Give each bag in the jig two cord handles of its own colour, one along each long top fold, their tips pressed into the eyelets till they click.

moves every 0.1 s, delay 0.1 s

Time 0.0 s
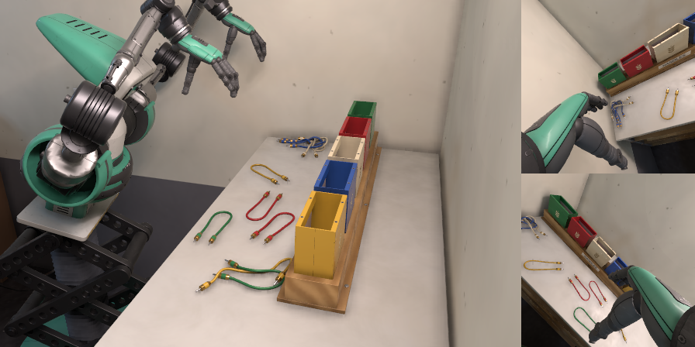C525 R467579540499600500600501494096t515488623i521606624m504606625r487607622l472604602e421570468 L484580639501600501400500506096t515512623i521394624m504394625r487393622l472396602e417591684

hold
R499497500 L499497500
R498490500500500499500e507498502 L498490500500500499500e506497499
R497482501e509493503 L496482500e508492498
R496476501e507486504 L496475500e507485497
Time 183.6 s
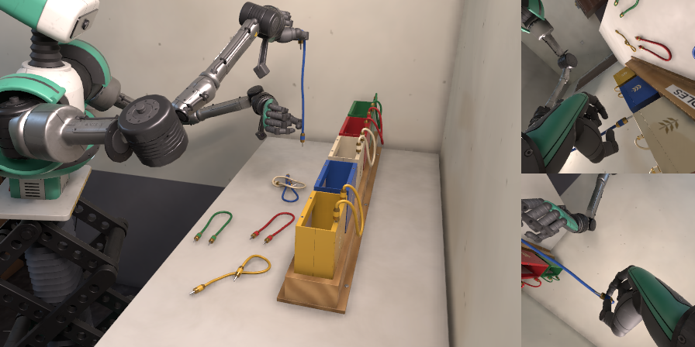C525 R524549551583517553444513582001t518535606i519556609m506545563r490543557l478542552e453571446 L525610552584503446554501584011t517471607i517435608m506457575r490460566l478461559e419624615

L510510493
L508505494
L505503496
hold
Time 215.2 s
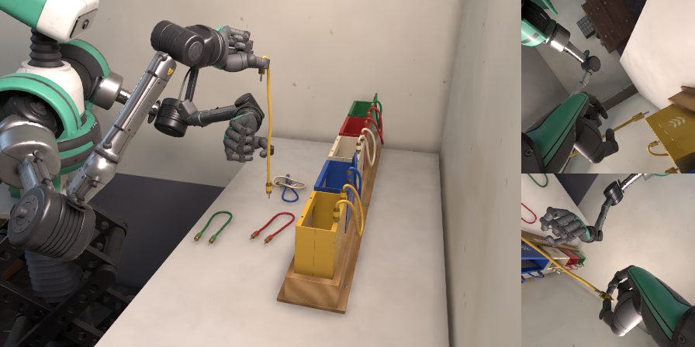C525 R502549478592518536461514591000t519536606i520556608m506545563r490543556l478542551e421594410 L498600486558510419582500558010t518471606i518435607m507457574r490460566l479461559e434615595

hold
hold
hold
hold
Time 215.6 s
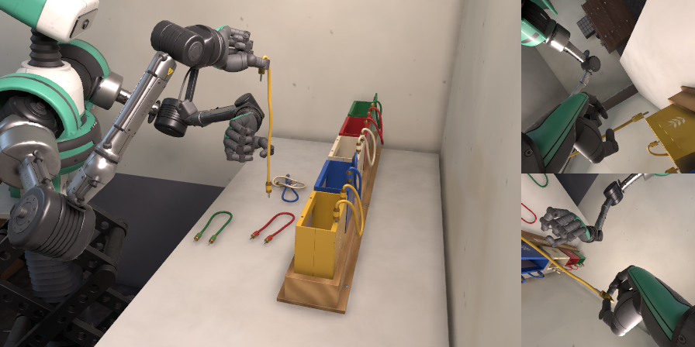C525 R502549478592518536461514591000t519536606i519556607m506545563r490543556l478542551e421594410 L498600486558510419582500558010t518471606i518435607m507457574r490460566l479461559e434615595

hold
hold
hold
L502509496500500498500
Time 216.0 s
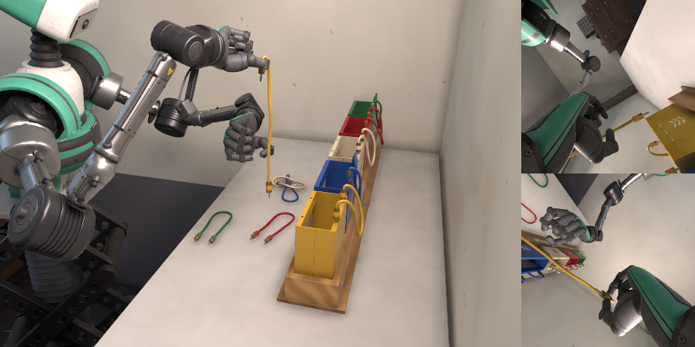C525 R502549478592518536461514591000t520535606i519556607m506545563r490543556l478542551e421594410 L498600486558510419582500558010t518471606i518435607m507457574r490460566l479461559e434615595

L505518491500500496500
L508525487499500495500
L510525485499500495500e499506483
L509521486
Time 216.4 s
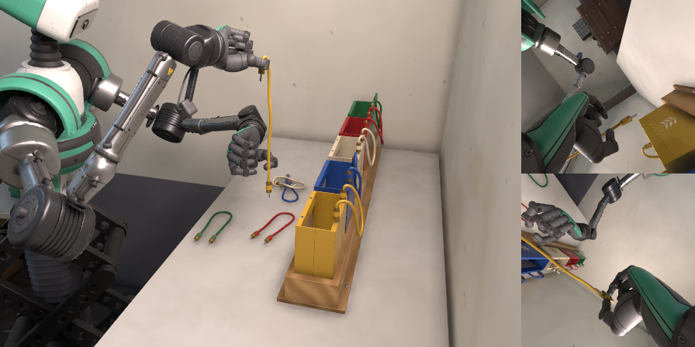C525 R502549478592518536461514591000t520535606i519556607m506545563r490543556l478542551e421594410 L501609481558506419582495558010t518471606i518435607m507457574r490460566l479461559e433618589

L508514488
Rt500513494 L506507492500500499500
L504503495
L502501497
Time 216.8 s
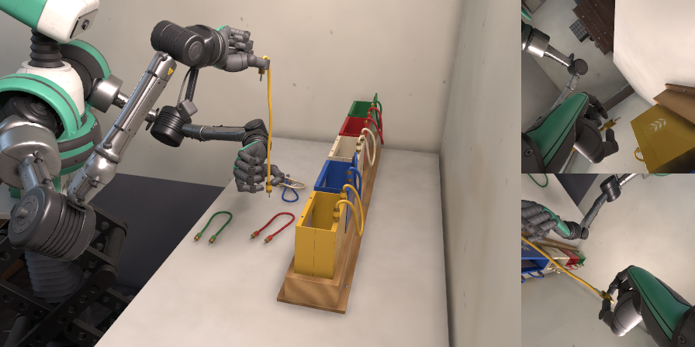C525 R502549478592518536461514591000t519535606i519556607m506545563r490543556l478542551e421594410 L504613478558505419582494558010t518471606i518435607m507457574r490460566l479461559e434617584

hold
hold
hold
hold
hold
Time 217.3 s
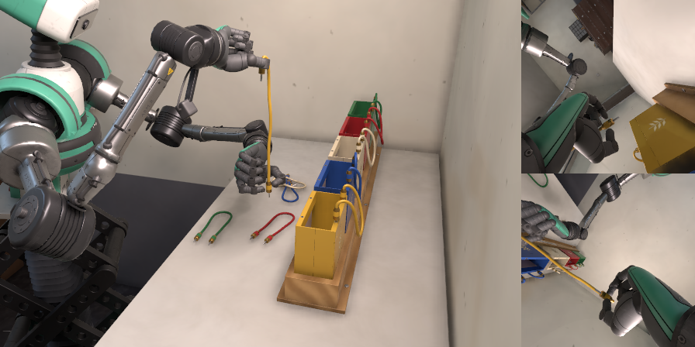C525 R502549478592518536461514591000t519535606i519556607m506545563r490543556l478542551e421595410 L504613477558505419581494558010t518471606i518435607m507457574r490460566l479461559e434617583

L499500502t500498500i500502500
Lt500495500i501504500
L499499502
Li500504500
Li500504500
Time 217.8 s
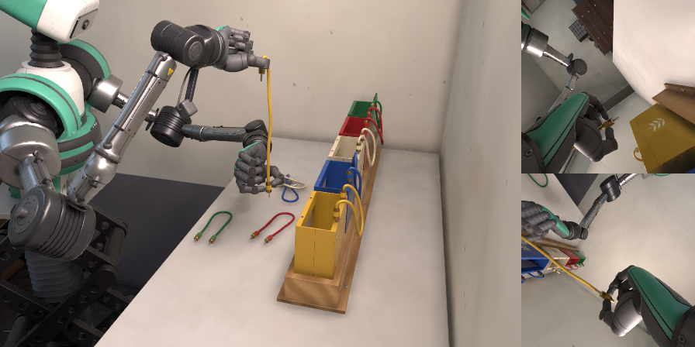C525 R502549478592518536461514591000t519535606i519556607m506545563r490543556l478542551e421595410 L504613478558505419581494558004t518467606i518439607m507457574r490460566l479461559e434618584

Lt500499500i500504500
Lt500498500i501504500
Lt501498498i501503498m500500499r500500499
Lt501492495i501507495m500500497r500500497l500500498
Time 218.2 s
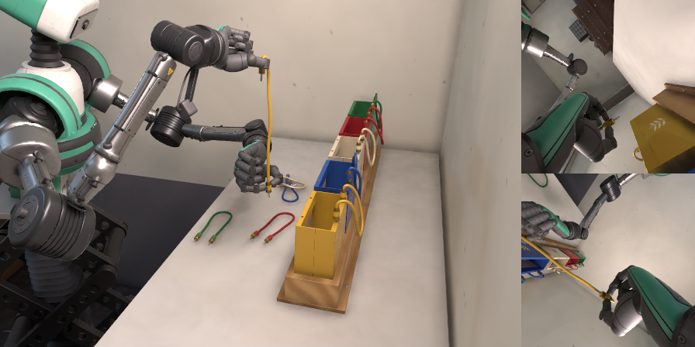C525 R502549478592518536461513591000t519535606i519556607m506545563r490543556l478542551e421595410 L504613478558505419581494558002t518466607i519442608m507457574r490460566l479461559e434618584

Lt501488493i502511493
Lm500500497r500500497l501500497
Lt501488494i502512494m500500497r500500497
Lm500500497r500500497l501499498
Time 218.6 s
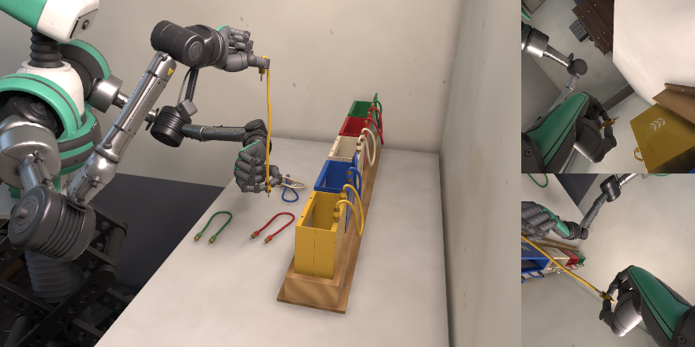C525 R502549478592518536461514591000t519535606i519556607m506545563r490543556l478542551e421595410 L504613478558505419581494558000t518464605i519443606m507457571r490460563l479461557e434618584

Lm500500497r500500497l500500498
Lt503488495m500500497r500500497l500500498
hold
Li496511493m500500497r500499498l500499498
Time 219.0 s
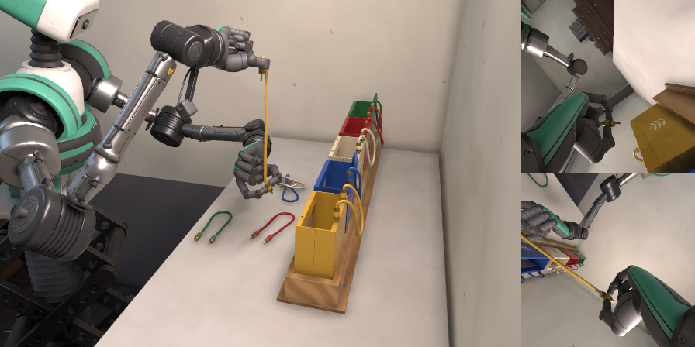C525 R502549478592518536461514591000t519535606i519556607m506545563r490543556l478542551e421595410 L504613478558505419581494558000t516463605i525445607m507457567r491460559l479460554e434618584

hold
L500500500t505489494m500499498r499499498l500499498
hold
hold
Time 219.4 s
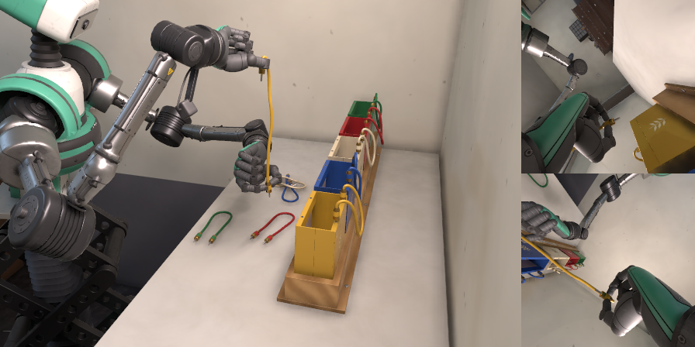C525 R502549478592518536461514591000t519535606i519556607m506545563r490543556l478542551e421595410 L504613478558505419581494558000t518464605i519443607m507456564r490459557l479459552e434618584

Li502512493m500499499r500498499l500499499
hold
hold
Li496512491
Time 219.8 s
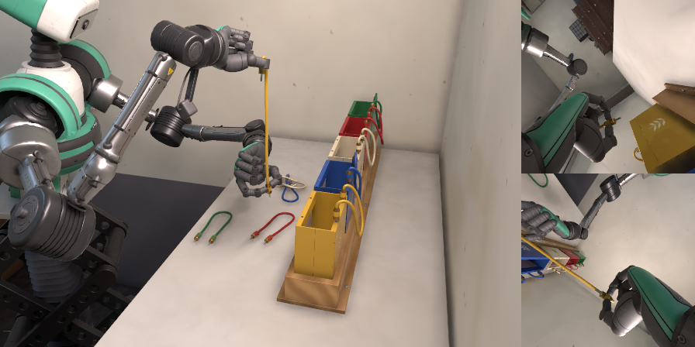C525 R502549478592518536461514591000t519535606i519556607m506545563r490543556l478542551e421595410 L504613478558505419581494558000t518463605i526444608m507455563r490458556l478458551e434618584

hold
hold
hold
hold
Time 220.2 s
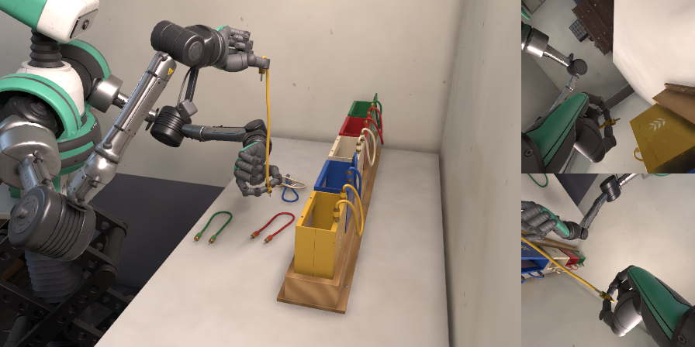C525 R502549478592518536461514591000t519535606i519556607m506545563r490543556l478542551e421595410 L504613478558505419581494558000t518464605i522444607m507455563r490457556l478458551e434618584

hold
hold
hold
Lt504488495i500513492
hold
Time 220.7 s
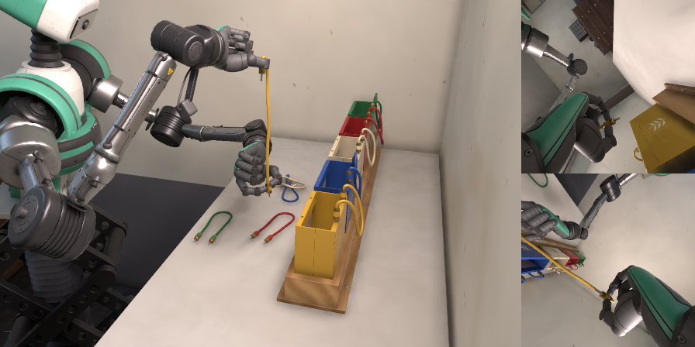C525 R502549478592518536461514591000t519535606i519556607m506545563r490543556l478542551e421595410 L504613478558505419581494558000t519464605i521443607m507455563r490457556l478458551e434618584

R502501494500503499500 L501496499499497500500
R505502486501506498500 L503492498498494500500i502511493
R510504478502509498500 L507488497497491500500
R516507472503512498500t500513494i503486490 L511485496495488499500
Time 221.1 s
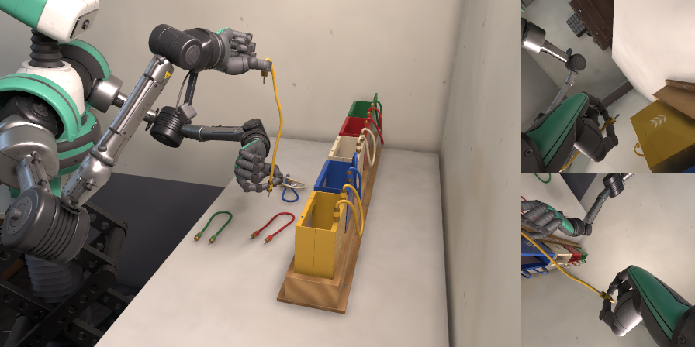C525 R504550473594515529469513594000t519535606i519556607m506545563r490543556l478542551e417595408 L506610477564503423577495564000t520464606i525444608m507455563r490457556l478458551e433618584

R520511470504514497500 L516485495494486499500t501488493i497513490
R522515472504515497500 L518488494494486500500
R524518476503515497500 L520492493495486500500e501497493
R525520479503515497500 L521495493495486499500t503487494i501512493e503495493
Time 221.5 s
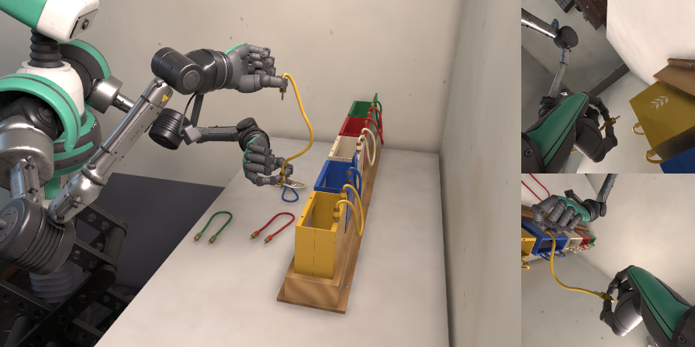C525 R514556460599511510489509599000t517535606i519556607m506545563r490543556l478542551e412600407 L514605475578497437563501578000t520464606i519444607m507455563r490457556l478458551e433619582

R525523482504515497500 L522497494494485499500i501511494e502495490
R525527485504515497500 L522501493494485499500e500498485
R522526489503514497500 L520502494495487499500e499500483
R517524494502512498500 L516505494496490500500i497513490e497503483
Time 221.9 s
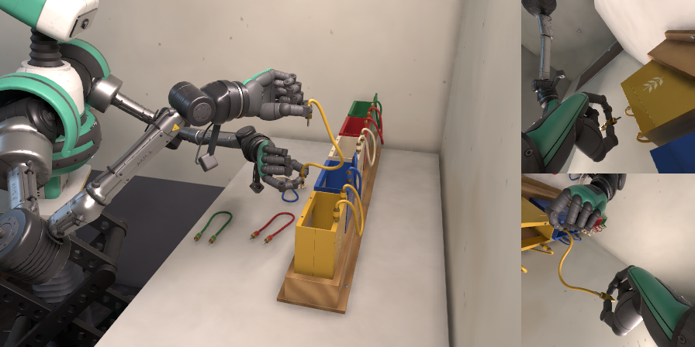C525 R524566453599507490510503599000t517535606i519556608m506545563r490543556l478542551e410604408 L523604473589492454546507589000t520464606i527445608m507455563r490457556l478458551e433617576

R511517498502508499500 L511505497497493500500e497504487
R506512500501505499500e498504501 L506504498498495500500e497503492
R502506500 L502502500499497500500i501512493
R500502500 Li502511494
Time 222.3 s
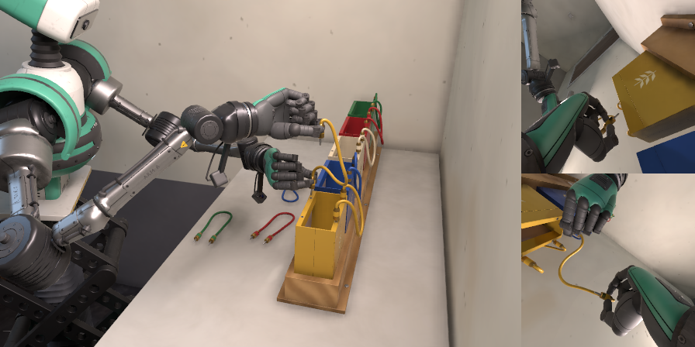C525 R528572452598506481519502598000t517535606i519556608m506545563r490543556l478542551e409606408 L527606472592490462539510592000t522464606i519444607m507455563r490457556l478458551e432618572

hold
L500500500i500512492
Lt501488493i499513490
hold
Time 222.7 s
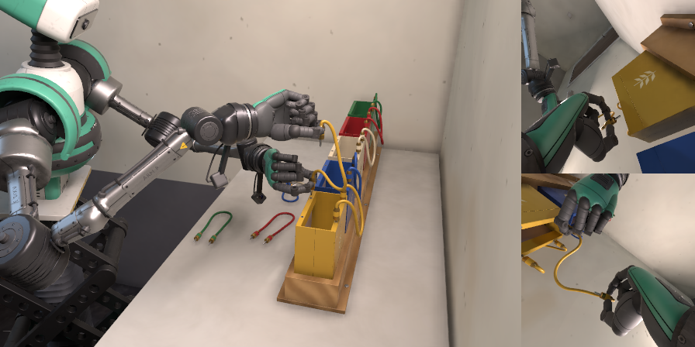C525 R527572452598506481519502598000t517535606i519556608m506545563r490543556l478542551e409606408 L527606472592490462539510592000t521464606i520444607m507455563r490457556l478458551e432618572

Li501512493
hold
hold
hold
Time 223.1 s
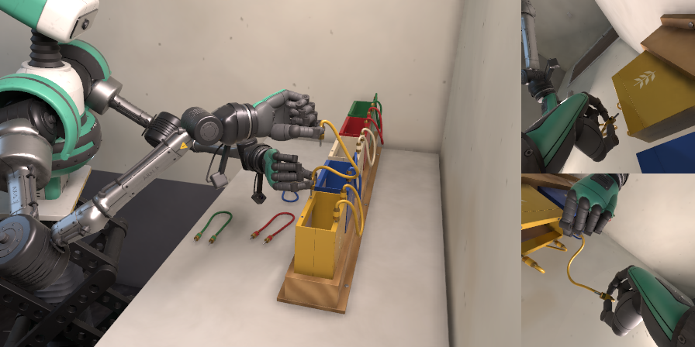C525 R527572452598506481518502598000t517535606i519556608m506545563r490543556l478542551e409606408 L527606472592490462539510592000t522464606i520444607m507455563r490457556l478458551e432618572

hold
hold
hold
hold
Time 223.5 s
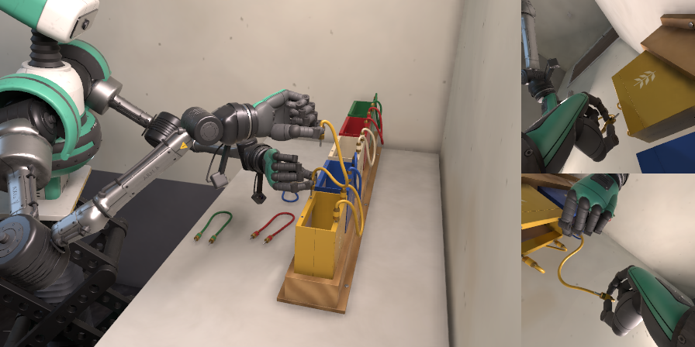C525 R527572452598506481518502598000t517535606i519556608m506545563r490543556l478542551e409606408 L527606472592490462539510592000t522464606i520443607m507455563r490457556l478458551e432618572

hold
hold
Rt503513494
Lt499488494i501512492
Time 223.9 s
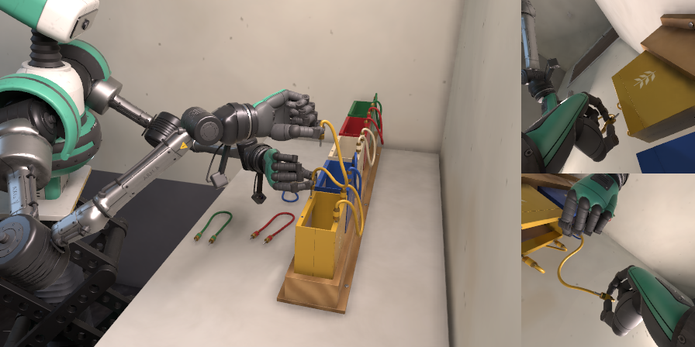C525 R527572452598506481518502598000t517535606i519556608m506545563r490543556l478542551e409606408 L527606472592490462539510592000t522464606i520443607m507455563r490457556l478458551e432618572

hold
hold
L499499500503499498500
L499499500507499497500
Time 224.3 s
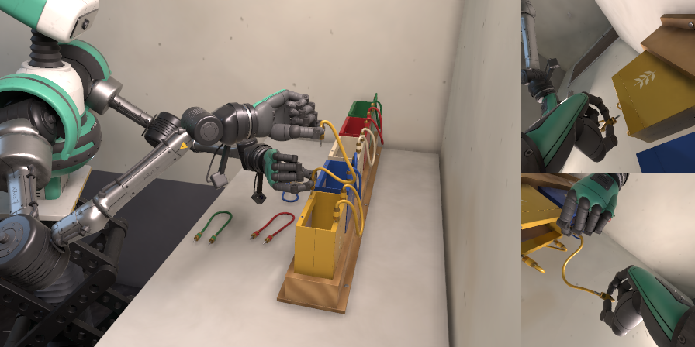C525 R527572452598506481518502598000t517535606i519556607m506545563r490543556l478542551e409606408 L527606472592490462539508592000t520464606i521443607m507455563r490457556l478458551e433618573

L499499501509500497500
L500500501510500497500
L499499501509499497500
L499499501508499497500
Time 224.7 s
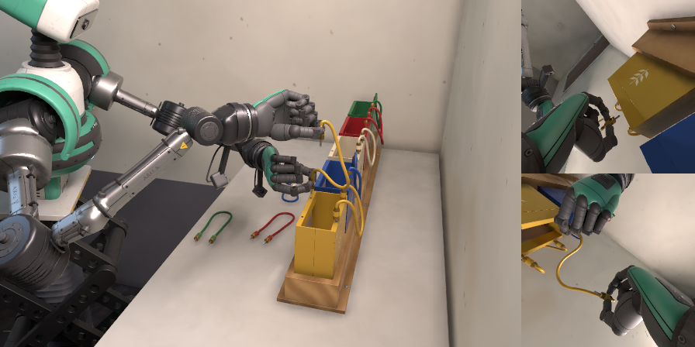C525 R527572452598506481518502598000t517535606i519556607m506545563r490543556l478542551e409606408 L526606472592491462538494592000t520464606i521443607m507455563r490457556l478458551e438608579

L500500501506500498500
L500500501504500499500
hold
L500499500501500500500
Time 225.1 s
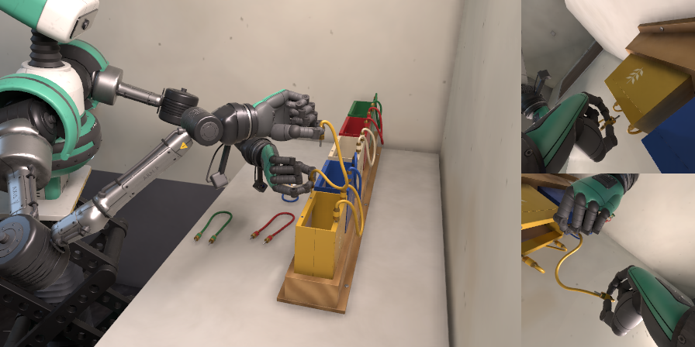C525 R527572452598506481518502598000t518535606i519556607m506545563r490543556l478542551e409606408 L526606473592491462537487592000t520464606i521443607m507455563r490457556l478458551e441602581

hold
hold
hold
hold
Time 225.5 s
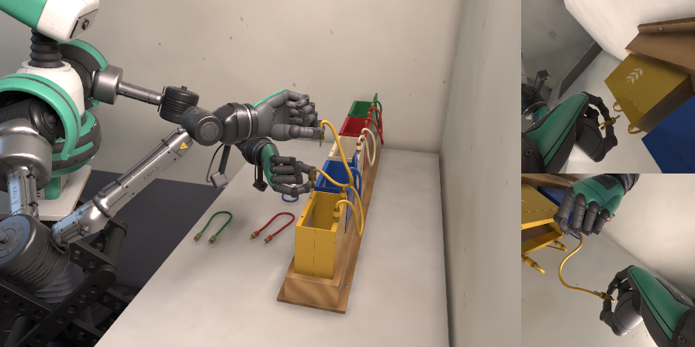C525 R527572452598506481518502598000t518535606i519556607m506545563r490543556l478542551e409606408 L526606473592492462537487592000t520464606i521443607m507455563r490457556l478458551e441601581

hold
hold
hold
hold
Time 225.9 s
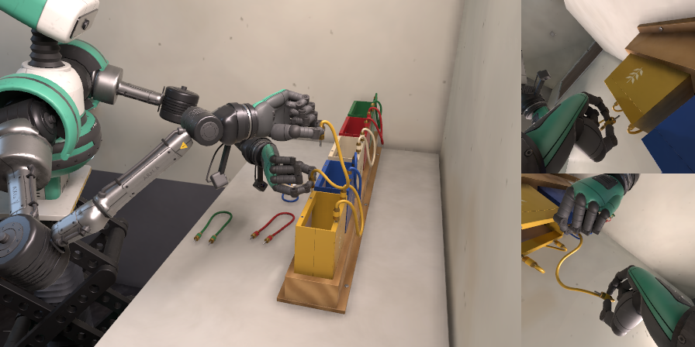C525 R527572452598506481518502598000t518535606i519556607m506545563r490543556l478542551e409606408 L526606473592492462537487592000t520464606i521443607m507455563r490457556l478458551e441601581

hold
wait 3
L499500500499500500500
L499500499497500500500
L500501500495501501500
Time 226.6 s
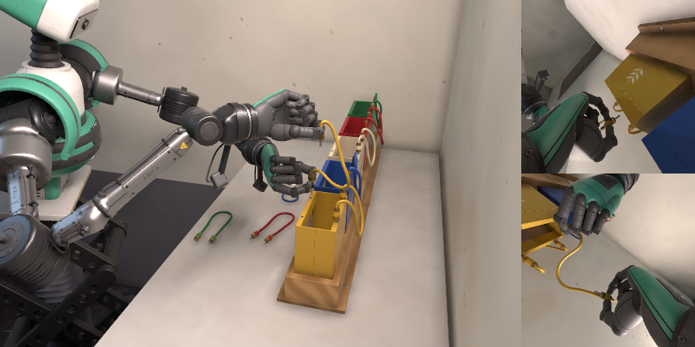C525 R527572452598506481518502598000t518535606i519556607m506545563r490543556l478542551e409606408 L526606473592491462537489592000t520464606i521443607m507455563r490457556l478458551e440604581

L501502500493501502500
L501503501493500503500
L500502500493500503500
L500502501494500502500e491514491
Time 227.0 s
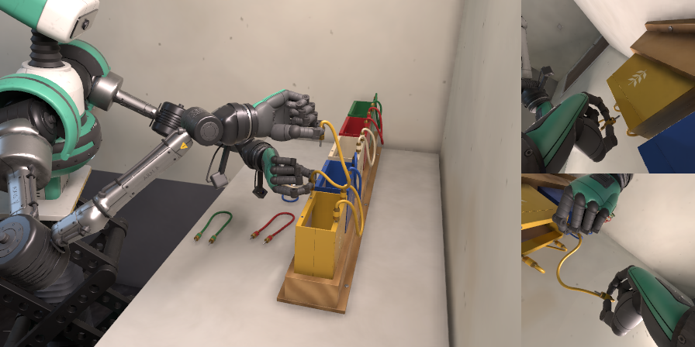C525 R527572452598506481518502598000t518535606i519556607m506545563r490543556l478542551e409606408 L526607473592491462538499592000t520464606i521443607m507455563r490457556l478458551e436614576

L500503501
L500503501499500500500
L500504500e499502499
L501503500e500501499
